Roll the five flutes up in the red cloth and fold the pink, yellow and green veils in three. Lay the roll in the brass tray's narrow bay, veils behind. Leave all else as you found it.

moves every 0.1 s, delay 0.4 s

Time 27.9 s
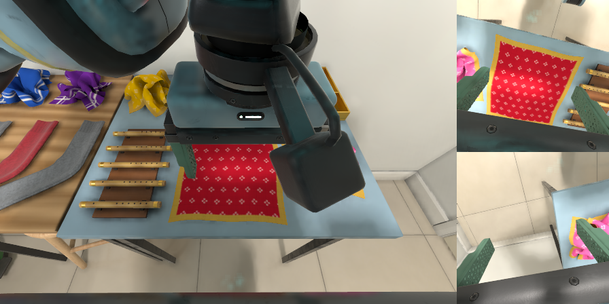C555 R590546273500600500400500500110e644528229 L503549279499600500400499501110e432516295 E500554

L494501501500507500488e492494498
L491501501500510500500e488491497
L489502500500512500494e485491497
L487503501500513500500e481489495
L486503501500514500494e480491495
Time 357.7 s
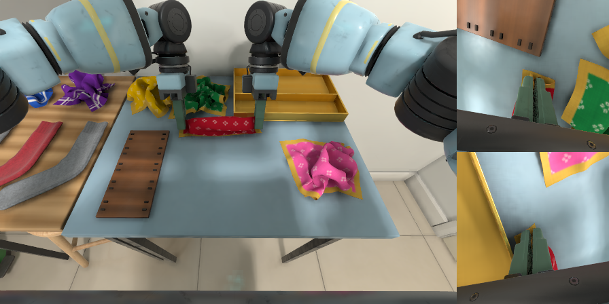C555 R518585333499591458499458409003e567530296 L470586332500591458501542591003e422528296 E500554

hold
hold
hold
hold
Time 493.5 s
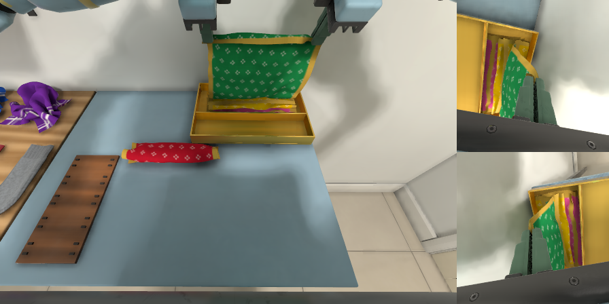C555 R543540350501589546499546411002e604514282 L490541351500588547500453588002e423515294 E500554

R500511495498500500500 L500513491498500500500
R500512497 L500513493
R500512500e502501499 L500513497
R500513504501500500500e502502499 L500513504501500500500
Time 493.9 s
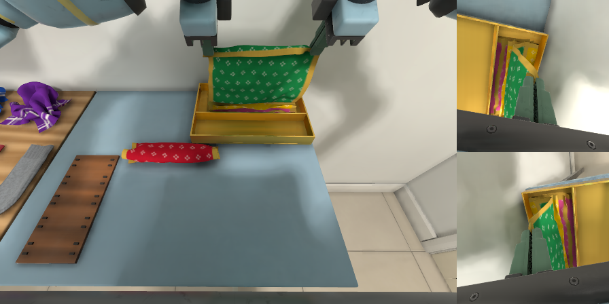C555 R543544348501589546500546411002e606516281 L490546346501589545501455589002e421517294 E500554

R500511509503500500500e501506500 L500512509503500500500e500503501
R500512511504500500500 L500512511503500500500e499509501
R500510511504500500500 L500509511503500500500e500508501
R500509512503500500500 L500510512503500500500
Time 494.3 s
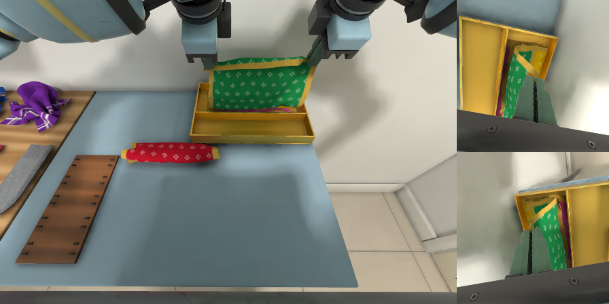C555 R543549347501590544500544410002e607518281 L490551344500590544501456590002e419519294 E500554

R500509513503500500500 L500509513504500500500
R500509513 L500509513503500500500
R500509512503500500500 L500508513503500500500
R500508512503500500500 L500509512503500500500
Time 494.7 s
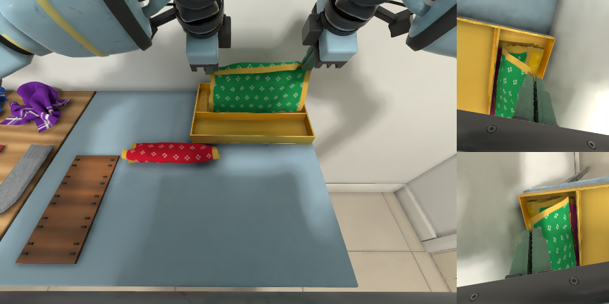C555 R543554352501587549500549413002e607520282 L490556349500588548501452588002e419522294 E500554

R500509512503500500500 L500510512503500500500
R500511513504500500500 L500511513503500500500
R500512514504500500500 L500512514504500500500
R500512514504500500500 L500512514504500500500
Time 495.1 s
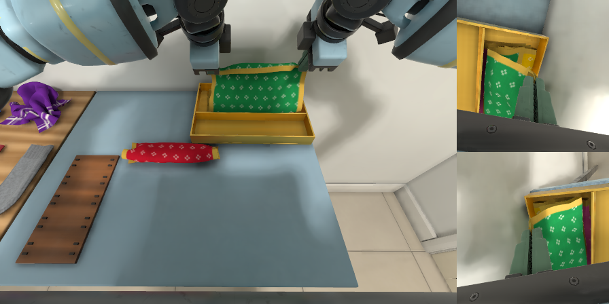C555 R543558357501585552500552415002e605523283 L490560354500585552501448585002e420524295 E500554

R500512513504500500500 L500512514504500500500
R500511512503500501500 L500511513504500500500
R500510511503500500500 L500510511503500500500
R500509509503500500500 L500508509502500500500
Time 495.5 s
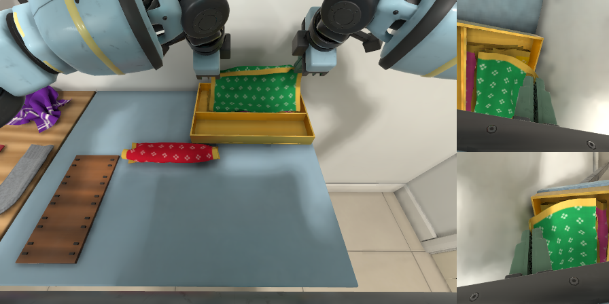C555 R543563363501583556500556417002e604526284 L490565360500583556501444583002e421527295 E500554

R499506507 L500506507502500500500
R500503504501500500500 L500503503
hold
hold
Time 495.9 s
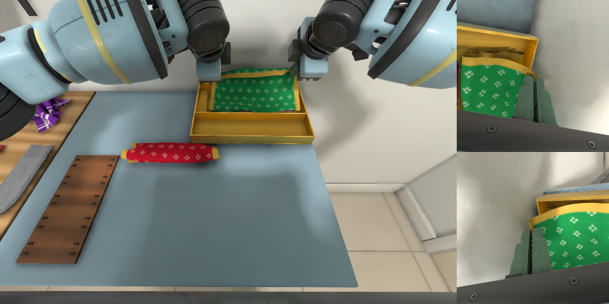C555 R543568368501580560500560420002e603529285 L490570365500580560501440580002e422531296 E500554

L500500500
L500501501
R500504501499500500500 L500504502499499499500
R500508501497500501500 L500508502497499499500
R500510497494500501500 L500510498494500500500
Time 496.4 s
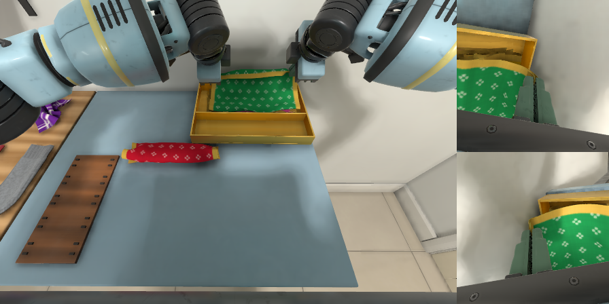C555 R543569370501579561500561421002e602530285 L490571367501579561501439579002e422532296 E500554

R500508492491500500500 L501509492492500500500
R500507489490500499500e496495502 L500507489490500500500
R500507488489500500500 L500507488489500500500e503497500
R500508487488500500500 L500508487489501500500
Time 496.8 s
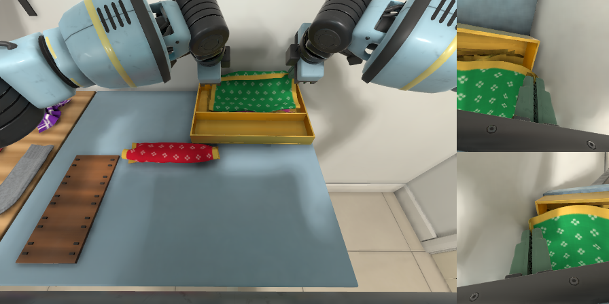C555 R543571370500581559499559419002e602531286 L490573367501581558500442581002e423533296 E500554

R500508487488500500500 L500508487488500500500
R500509488488500500500 L500509487488500500500
R500508489489500500500 L500508488488500500500
R500507490490500500500 L500507490490500500500
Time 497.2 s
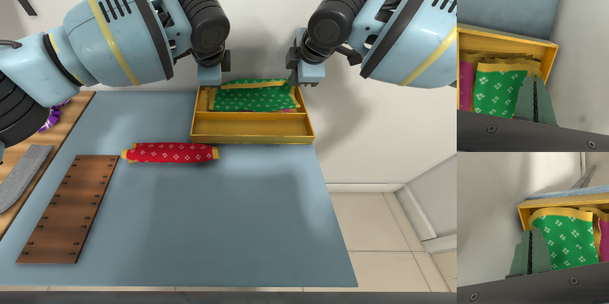C555 R543575364500590543499543410002e600530287 L490577362501590544500456590002e425533296 E500554

R500505491492500500500 L500505492492500500500
L500503495
hold
hold
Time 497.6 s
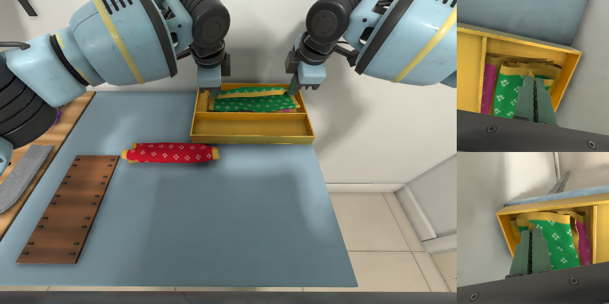C555 R543578360500595530499530405002e598530287 L490580357500596529500471596002e427534296 E500554

R500500500
R500500500499500500500 L500500500499500500500
R500502498494500500500 L499501497494501500500
R500504496490500499500 L499503494489501500500
R500506495488499499500 L499505493487501501500
